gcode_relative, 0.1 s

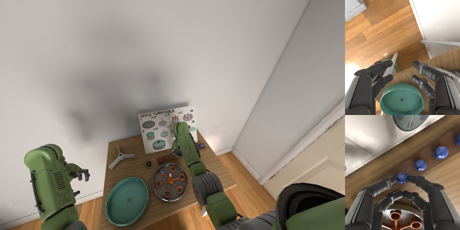R 573 -161 33, 1 0 -100, -39 -92 0, 20, tips 18 -18 146, 18 18 146, -18 6 142, -18 -6 142. L 450 396 119, -1 0 -100, 94 -34 0, 42, tips 19 29 146, 18 -29 146, -18 -29 146, -18 29 146. Base. Camera 119 -17 754, 77 -16 -61, -20 -98 0

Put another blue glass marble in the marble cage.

T1 G91 G1 X-10.9 Y6.4 Z9.2 A0.0 B0.0 C-0.7 S4.6
T1 M100 (thumb) 0.0 -1.6 0.9
T1 M100 (index) 0.0 2.7 1.4
T1 M100 (middle) 0.0 2.4 1.4
T1 M100 (ring) 0.0 -2.4 1.4
T2 G91 G1 X0.0 Y0.0 Z0.0 A0.0 B0.0 C0.0 S42.5
